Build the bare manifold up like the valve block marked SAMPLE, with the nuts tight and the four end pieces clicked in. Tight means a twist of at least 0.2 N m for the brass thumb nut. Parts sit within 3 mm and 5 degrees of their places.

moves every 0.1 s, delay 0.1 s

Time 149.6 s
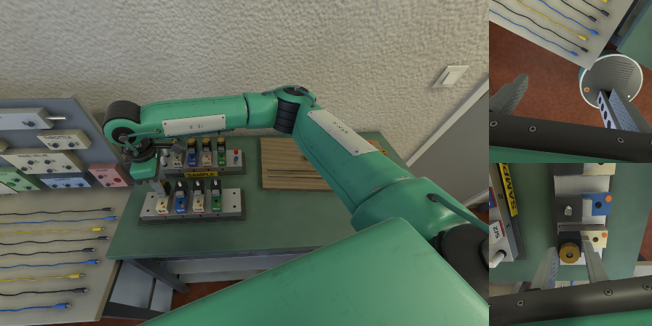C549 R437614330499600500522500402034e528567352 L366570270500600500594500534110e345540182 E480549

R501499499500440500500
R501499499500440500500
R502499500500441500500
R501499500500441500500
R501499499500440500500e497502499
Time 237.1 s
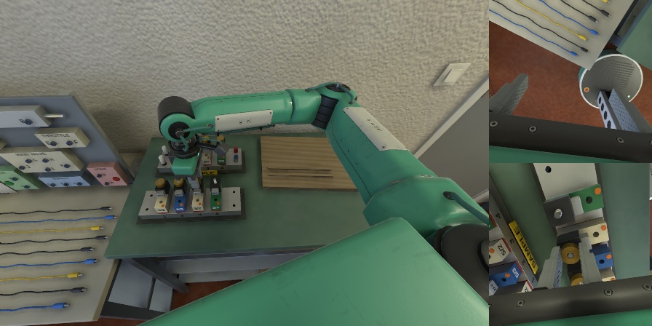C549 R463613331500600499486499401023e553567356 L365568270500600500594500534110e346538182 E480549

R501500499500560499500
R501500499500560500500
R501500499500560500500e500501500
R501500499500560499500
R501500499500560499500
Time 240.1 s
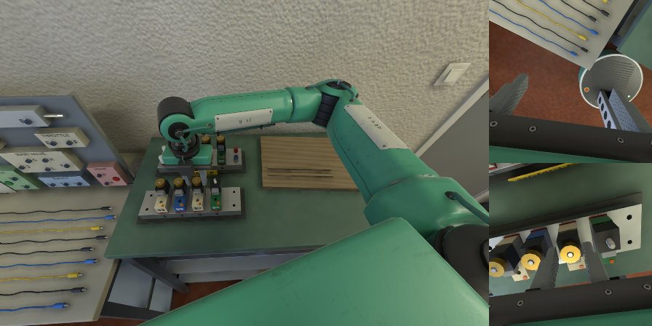C549 R463613331500600499599500512034e553565357 L365568270500600500594500534110e346538182 E480549

R501499500500441500500
R501499499500440500500
R501499499500440501500
R501499499500440501500
R502499500500449500466
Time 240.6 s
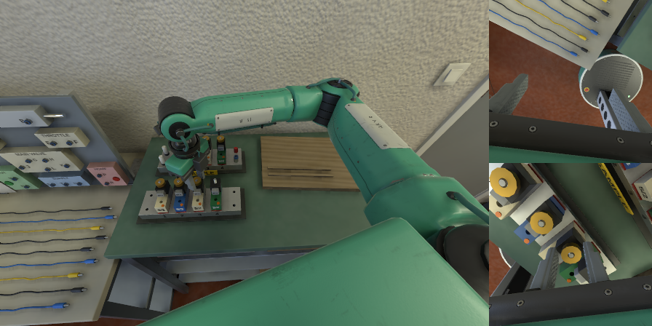C549 R463613331499600499543501590034e553564357 L365568270500600500594500534110e346538182 E480549

R501499500500490500500
R501499499500534500500
R501499499500556500500e500500500
R501499499500560500500
R501499499500560499500
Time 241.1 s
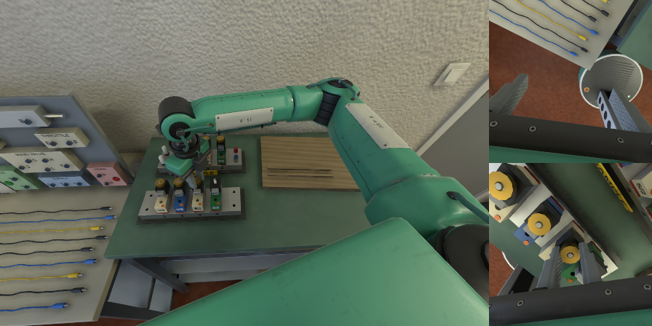C549 R463613331499600499557501582023e553564357 L365568270500600500594500534110e346538182 E480549

R501499499500560499500
R501499499500560499500
R501499499500560499500
R501499499500560499500
R501500499500560499500
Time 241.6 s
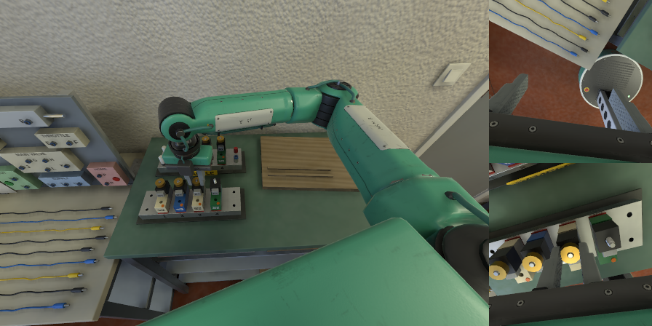C549 R463613331499600499600500496023e553565356 L365568270500600500594500534110e346539182 E480549

R501500499500560499500e498499500
R502500499500559499500
R502500499500559499500
R502500499500560499500
R502499499500560499500
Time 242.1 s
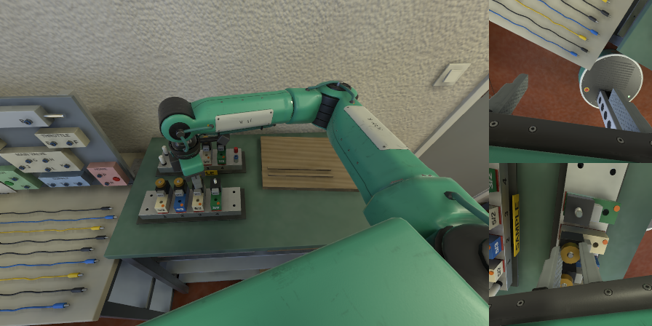C549 R463613331499600499541500409023e553566356 L365568270500600500594500534110e346539182 E480549

R502499499500560499500
R502499499500560499500
R502499499500558499500
R502499499500546499500
R501499499499534499500
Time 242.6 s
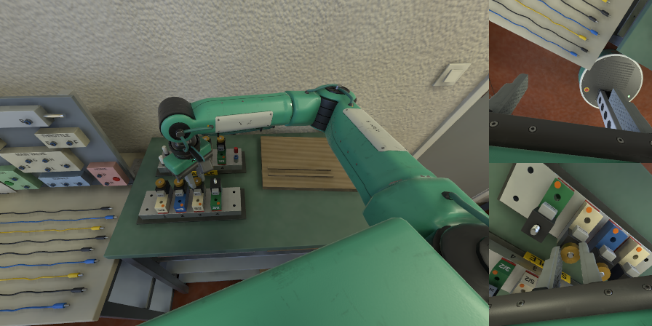C549 R463613331500600499436499423023e553568356 L365568270500600500594500534110e346538182 E480549

R501499499499527499500
R501499499500524500500
R502499499500523500500
R502499499500522500500
R502499499500522500500
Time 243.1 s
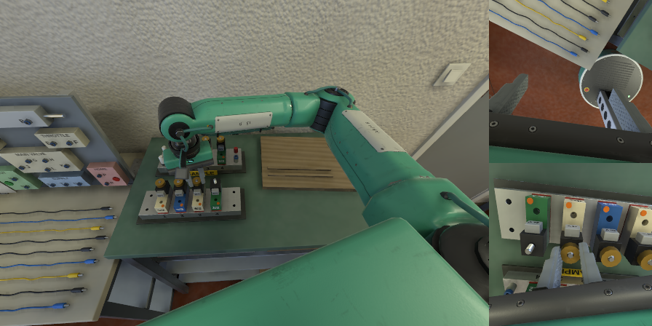C549 R463613331500600499405499470023e553569356 L365568270500600500594500534110e346538182 E480549

R501499499500522500500
R501499499500523499500
R501499499500521499500
R501499499500513500500
hold
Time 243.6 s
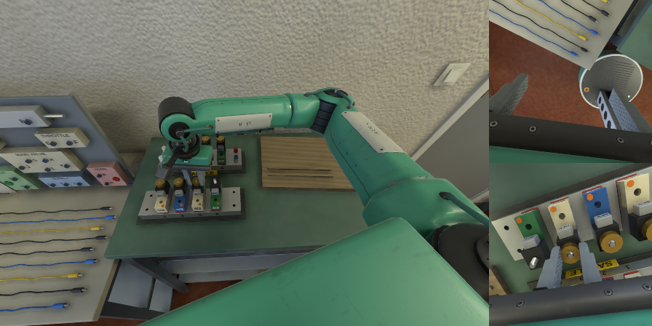C549 R463613331500600499400500509023e553570356 L365568270500600500594500534110e346538182 E480549

hold
R501499499500510500500e498497500
R501499499500519500500
R501499499500522499500
R501499499500523499500
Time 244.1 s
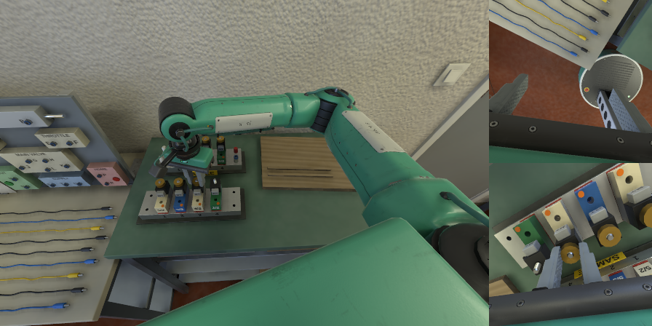C549 R463613331499600499403500524023e553570356 L365568270500600500594500534110e345539182 E480549

R501499499500523500500
R501499499500522500500
R501499499500499500500
hold
hold
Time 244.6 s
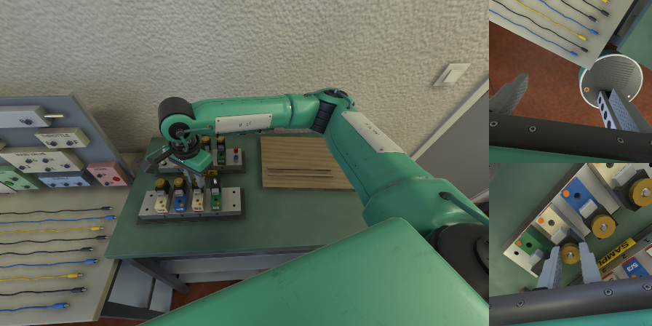C549 R463613331500600499412500548023e553570356 L365568270500600500594500534110e346539182 E480549

hold
hold
R501499500500499500512
hold
hold
R502493499
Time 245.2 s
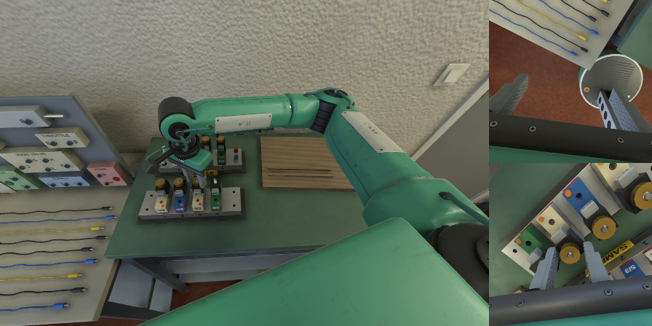C549 R463613331500600499412501547035e553570356 L365569270500600500594500534110e346539182 E480549

R503484499500500500505
R511480502
R522482506
R538489511
R553497515
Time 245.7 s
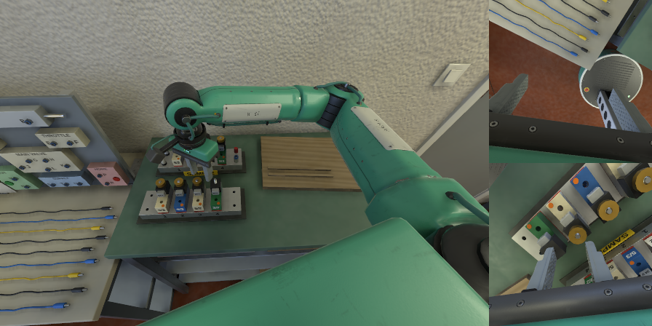C549 R470606333500600499411500546040e557567357 L365569270500600500594500534110e346539182 E480549

R561502517
R564503518500499500500
R564504518
R563504518
R563504518
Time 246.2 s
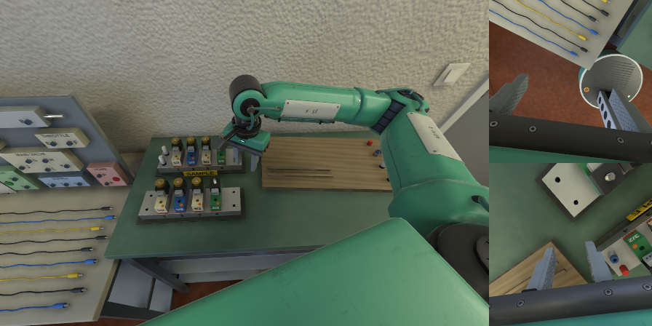C549 R502607343499600499411500546040e591567350 L365568270500600500594500534110e345539182 E480549

R564504518e559493466
R564504518
R564503519501500499500
R563504518
R563504518500499499500
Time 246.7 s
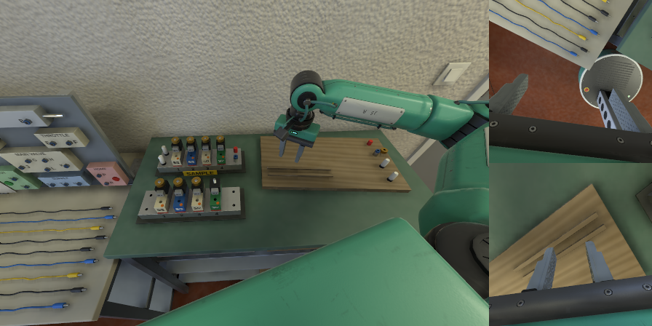C549 R536609354499600499411500546040e623564331 L365568270500600500594500534110e345538182 E480549

R563504519
R563503519
R563504518
R562504518
R562504518
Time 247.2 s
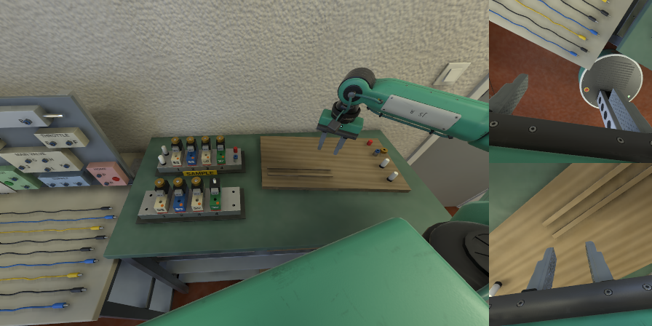C549 R567612363499600499411500545040e642561308 L365568270500600500594500534110e345538182 E480549

R562503519500499500500
R563503518
R562503518
R562504519
R562504519
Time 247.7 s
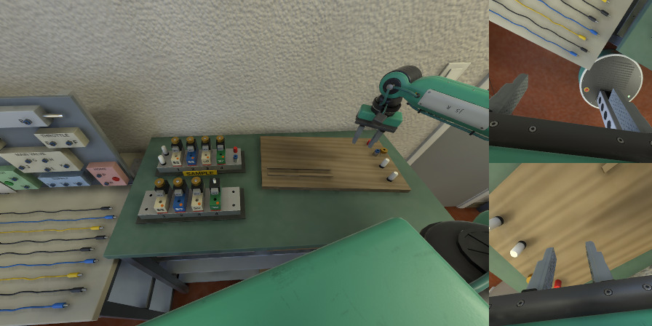C549 R604614375499600499410500544040e648557294 L365568270500600500594500534110e345538182 E480549

R560504518
R556506517
R544509513
R528512508
R514509504
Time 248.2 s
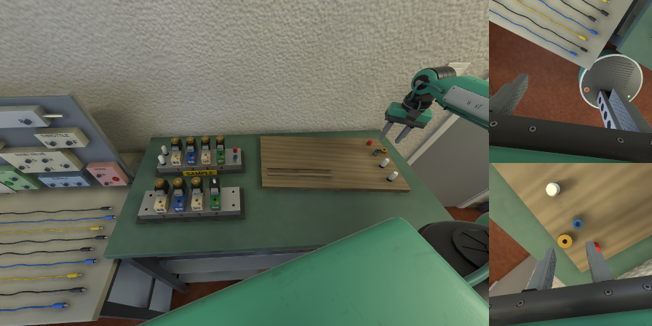C549 R633618383499600500410500544040e649556292 L365568270500600500594500534110e345538182 E480549

R504503501
hold
R499499499
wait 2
R499499499
R498499499
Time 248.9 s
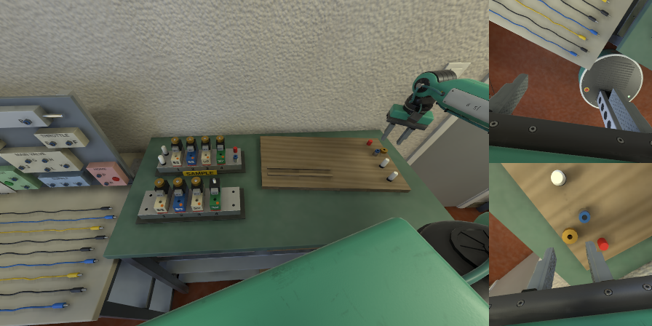C549 R635620384500600500410500544040e649556292 L365568270500600500594500534110e345538182 E480549

hold
hold
R500506498e499493502
R500513497
R500520497
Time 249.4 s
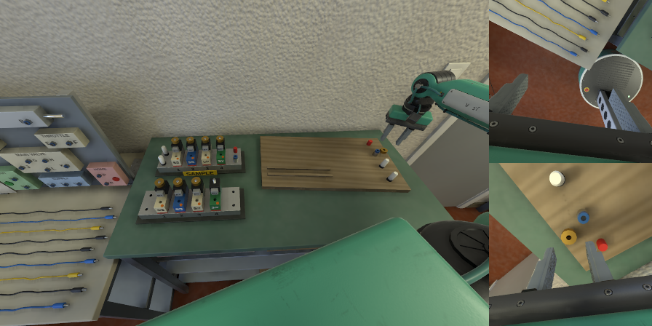C549 R635621384500600500410500544040e649555293 L365568270500600500594500534110e345538182 E480549

R500525498
R500521499
R500514499
R500507499
hold
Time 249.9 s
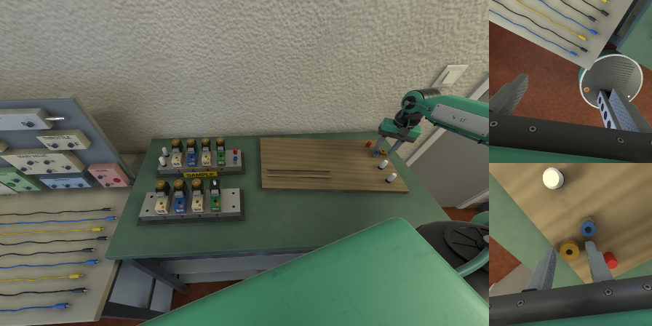C549 R635634384500600500410500544040e648557294 L365570270500600500594500534110e344540182 E480549

hold
R500498499500500500460
hold
hold
hold
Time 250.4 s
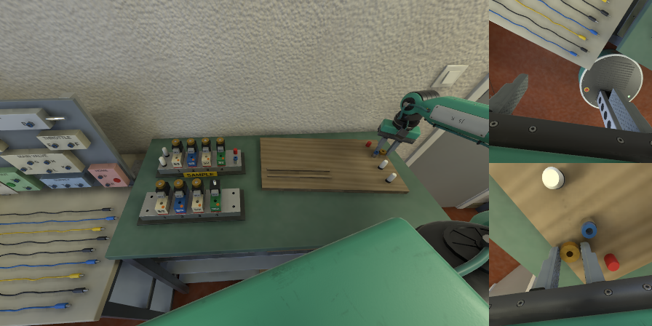C549 R635635384500600500410500544024e648558294 L365570270500600500594500534110e344540182 E480549

hold
hold
R499489499
R496478498
R485469494
R471465489500498500500
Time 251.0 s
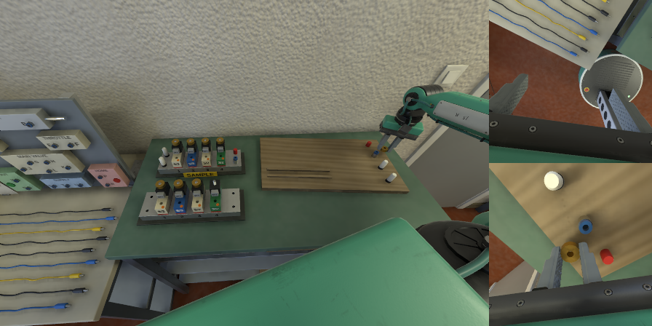C549 R634629383500600500410500544023e648557293 L365570270500600500594500534110e344540182 E480549

R458469485500489500500
R450476483500479500500
R450484483500471500500
R453490484499466501500
R456494484499464501500
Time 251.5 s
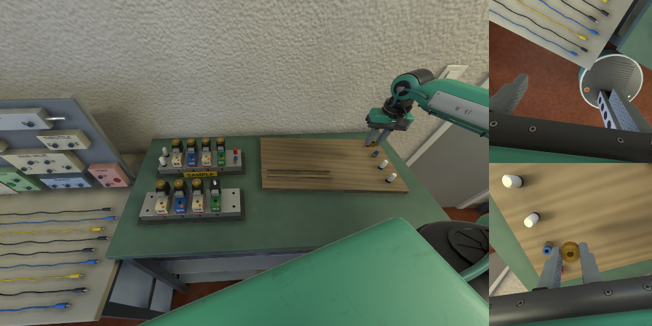C549 R610616376501600501401501511023e650555291 L365570270500600500594500534110e345540182 E480549

R456495485500464501500
R457495485500465501500
R457495485499465500500
R457496485499465500500
R457496485500465501500
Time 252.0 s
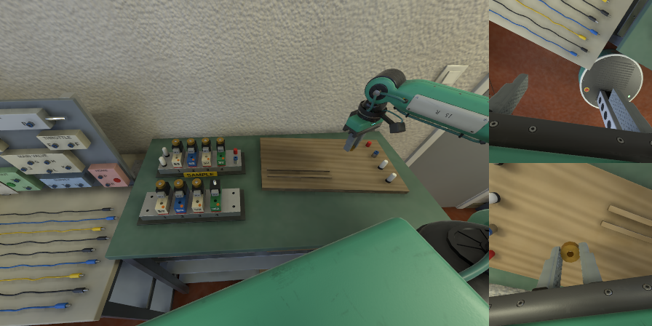C549 R589614369500600500412500453023e647557296 L365570270500600500594500534110e345540182 E480549

R457496485500465501500
R457495485500465500500e488507525
R457495485499465500500
R457495486499465501500
R457496485499465501500
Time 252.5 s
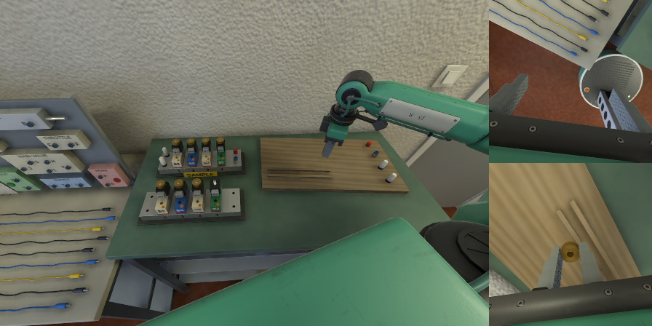C549 R563612360500600500466500406023e642562308 L365570270500600500594500534110e345540182 E480549

R457495485500465501500
R458495485500465500500
R458496485500465500500
R457496486500465501500
R457496486499465501500e466505532
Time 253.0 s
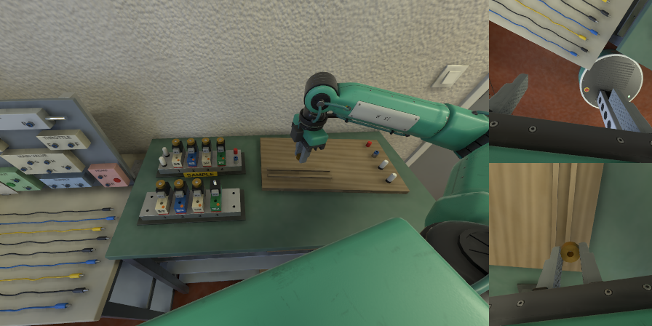C549 R539610353500600500532500405023e629567324 L365570270500600500594500534110e345540182 E480549

R458495485499465500500
R458495485500465500500
R457496485500465501500
R457496486499465501500
R458496486499465500500
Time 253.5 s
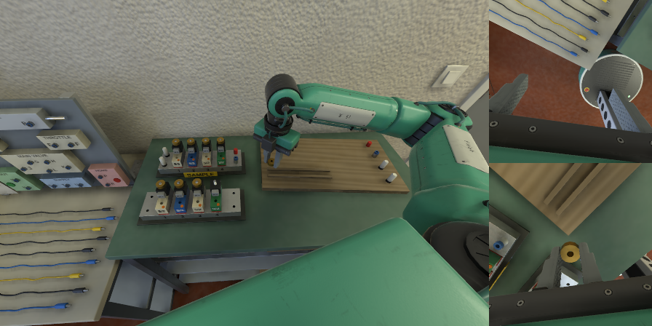C549 R518608346500600499580500440023e610570340 L365570270500600500594500534110e345540182 E480549

R457495485500465500500e455495523
R454495484500467501500e452485522
R450496483500471501500
R450498483500481501500
R453499484500491501500
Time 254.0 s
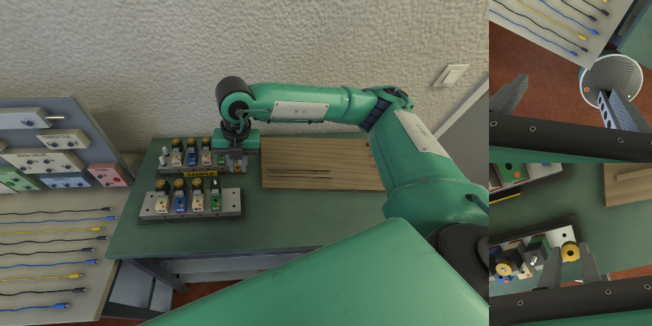C549 R490605337500600499600500501023e583567353 L365570270500600500594500534110e345540182 E480549

R464503487500497501500
R477506491
R491504496
R499501499500500500500
hold
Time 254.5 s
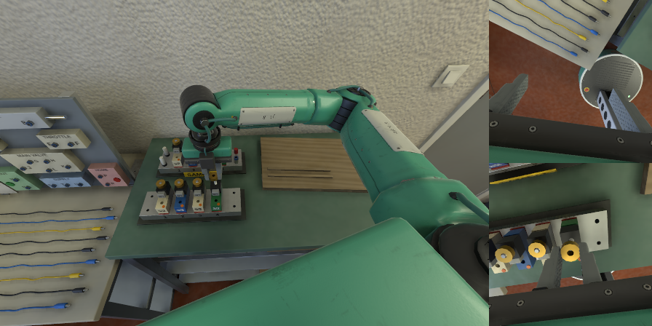C549 R476607332500600499600500506023e565569356 L365570270500600500594500534110e346540182 E480549

hold
R501499499
hold
R502499499
R503499499
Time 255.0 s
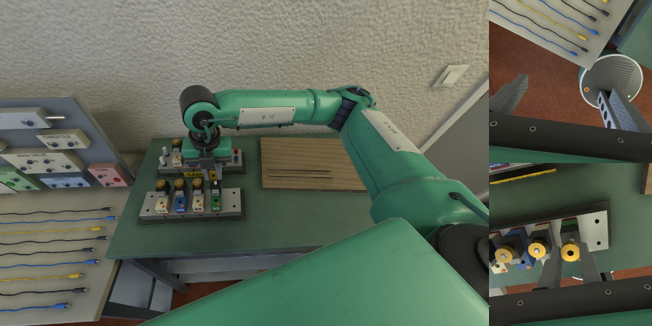C549 R476608332500600499600500506023e565569356 L365570270500600500594500534110e345540182 E480549

hold
hold
hold
R502503500
R502506500
R502507500
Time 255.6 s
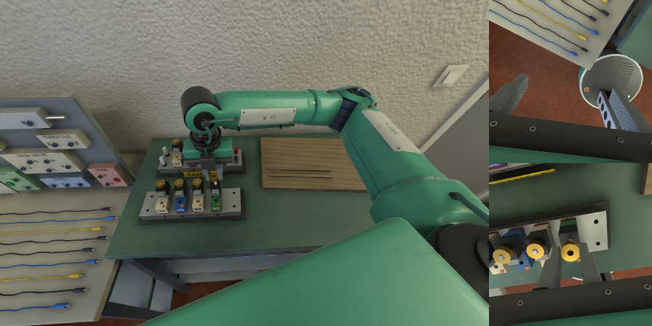C549 R476609332500600499600500506023e565569356 L365570270500600500594500534110e345540182 E480549

R501507500
hold
hold
hold
R501504500500500501500
R501507500501504501500
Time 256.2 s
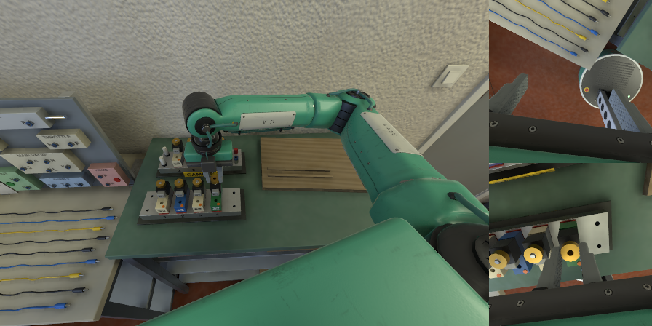C549 R476611332500600499600500506023e565571356 L365570270500600500594500534110e345540182 E480549

R502505500501525500500
R502503501500547500500
R502503501500558500500
R502503501500560499500
R502503501500561499500
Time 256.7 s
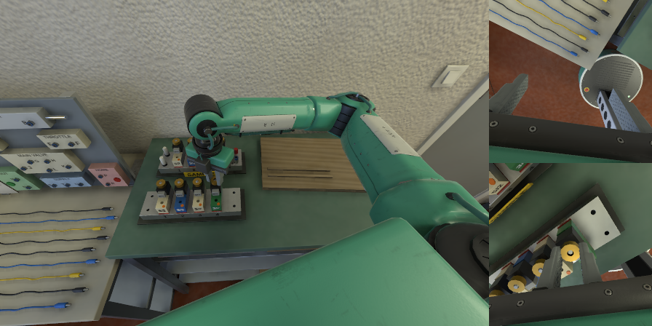C548 R476612332499600499587500451023e566573356 L365570270500600500594500534110e345539183 E480549

R502503500501561499500e500494501
R502503500501560499500e501486502
R502503500500560499500
R503503500500561499500
R503503500500561499500
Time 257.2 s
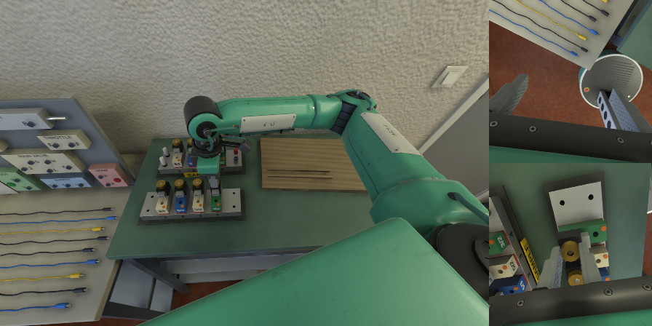C548 R476613332499600499505499400023e566571356 L365570270500600500594500534110e345540182 E480549

R503503500500560499500
R502503500500560499500e499503500
R502503500500560499500
R502503499500561499500
R502503499499561499500
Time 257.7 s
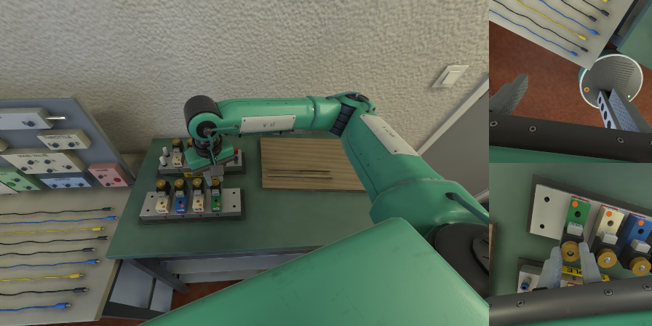C548 R476613332499600499413499451023e566573356 L365570270500600500594500534110e345540182 E480549

R502503499499560499500e501495501
R502503499500560499500e502488502
R502503499500558499500
R502503499500546499500
R502503499499528499511
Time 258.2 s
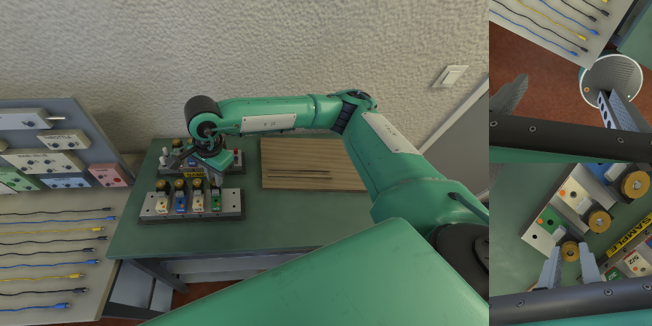C549 R476613332499600499418500557023e566571356 L365570270500600500594500534110e345540182 E480549

R502503499499493499500
R501503499500459500500
R501499499500443501500
R501498499500441500500
R501499500500441500500e498493501
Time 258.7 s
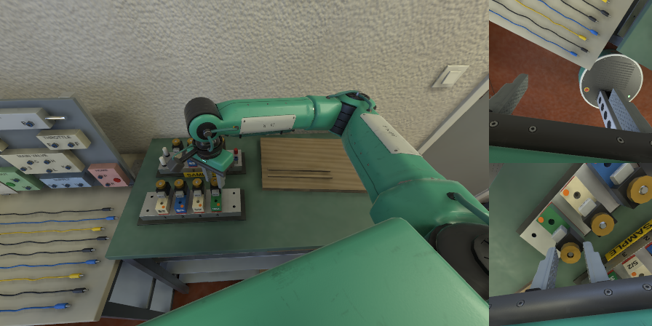C549 R476614332500600498409501542034e566571355 L365570270500600500594500534110e345540182 E480549

R501499500500440501500
R502499499500440501500
R502499499500440501500
R501500499500440501500
R501500500500441501500
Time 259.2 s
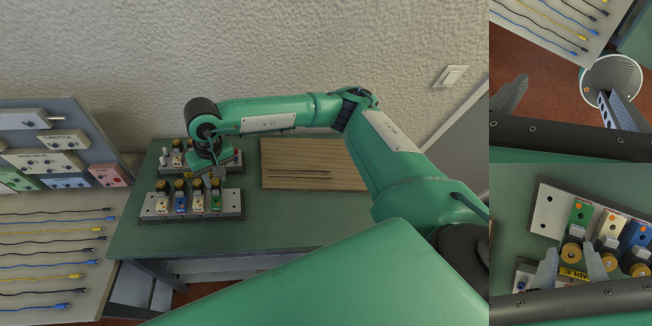C549 R476614332500600499422500437034e566569356 L365570270500600500594500534110e345540182 E480549

R501499500500441500500
R501499499500440500500
R501499499500440501500
R501500499500441501500
R501500499500441501500
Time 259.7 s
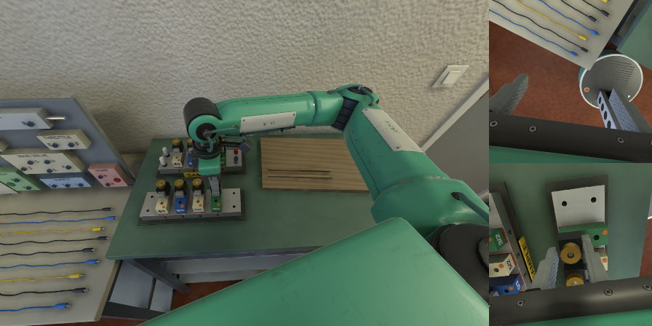C549 R476614332500600499512499401034e566568356 L365570270500600500594500534110e345540182 E480549

R501499499500440500500
R502499500500440500500e499494500
R501499500499441500500
R501499499499441501500
R501500499500440501500
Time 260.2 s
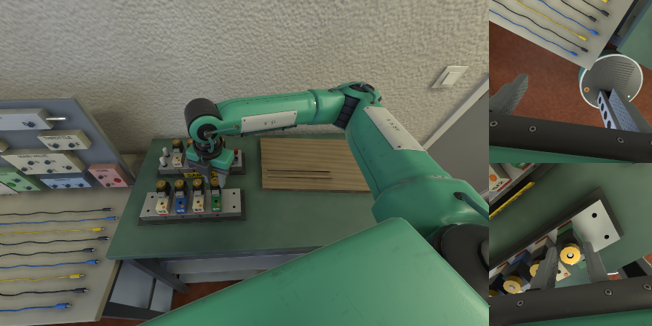C549 R476614332500600500594500467034e567566356 L365571270500600500594500534110e345541182 E480549

R502500499500440501500
R502499499500440500500
R501499500500441500500
R501499500500441501500
R501500499500440501500
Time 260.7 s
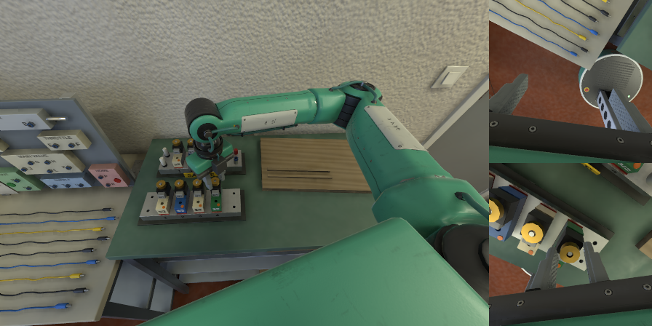C549 R476614332500600499563501577034e567565356 L365571270500600500594500534110e345541182 E480549

R502499499500448500466
R501499500500490500500
R501499500500535500500
R501499500501556500500e499500500
R501499500501560500500
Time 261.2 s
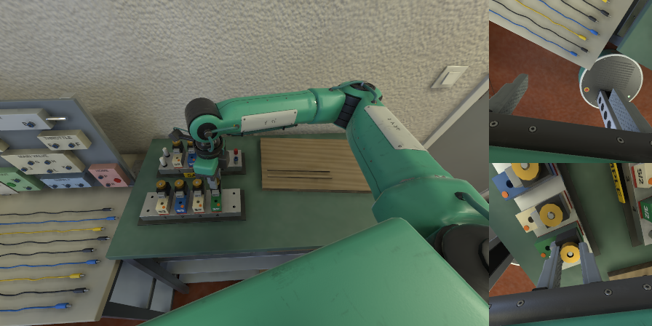C549 R476614332500600498528502596023e567566356 L365571270500600500594500534110e345541182 E480549

R501499500500560500500
R501499500500560500500
R501499500500560499500e498500500
R501499501500560499500
R502499501500560499500
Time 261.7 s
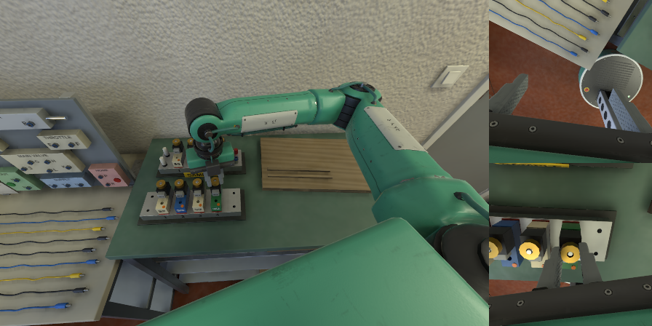C549 R476614332499600499599501517023e567566356 L365570270500600500594500534110e345540182 E480549

R502499501501560499500
R502499501501560499500
R502499501500560499500e497501500
R502499500500560499500
R503499500500560499500
